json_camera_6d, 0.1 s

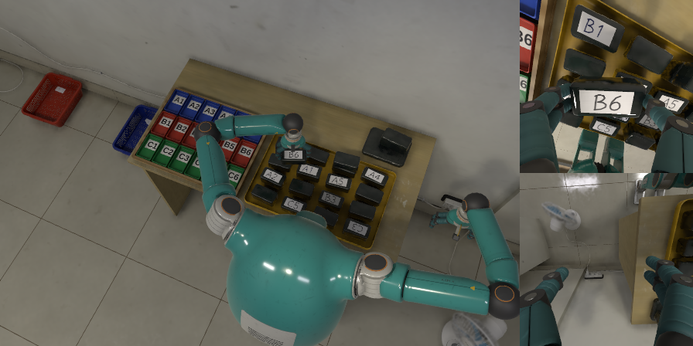R 655 193 1568, 7 42 90, -91 -34 23, 110, tips 0 -64 146, 12 63 146, -12 63 146. L 131 -72 1797, 7 43 90, 100 1 -8, 95, tips 0 58 146, 12 -54 147, -12 -54 147. Base. Camera 1753, -6 -42 -90
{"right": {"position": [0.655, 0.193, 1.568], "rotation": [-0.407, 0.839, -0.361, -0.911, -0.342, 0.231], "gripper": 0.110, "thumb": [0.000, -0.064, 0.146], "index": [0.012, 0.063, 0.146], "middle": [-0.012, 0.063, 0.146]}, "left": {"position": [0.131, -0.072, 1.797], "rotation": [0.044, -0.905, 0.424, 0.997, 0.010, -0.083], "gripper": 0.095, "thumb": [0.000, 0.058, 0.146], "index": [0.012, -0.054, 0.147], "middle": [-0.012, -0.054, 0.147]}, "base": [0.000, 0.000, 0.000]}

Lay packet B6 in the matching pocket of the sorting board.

{"right": {"position": [0.655, 0.193, 1.568], "rotation": [-0.407, 0.839, -0.361, -0.911, -0.342, 0.231], "gripper": 0.111, "thumb": [0.000, -0.064, 0.146], "index": [0.012, 0.064, 0.146], "middle": [-0.012, 0.064, 0.146]}, "left": {"position": [0.080, -0.080, 1.818], "rotation": [-0.258, -0.867, 0.427, 0.964, -0.263, 0.047], "gripper": 0.080, "thumb": [0.000, 0.043, 0.147], "index": [0.012, -0.042, 0.148], "middle": [-0.012, -0.042, 0.148]}, "base": [0.000, 0.000, 0.000]}
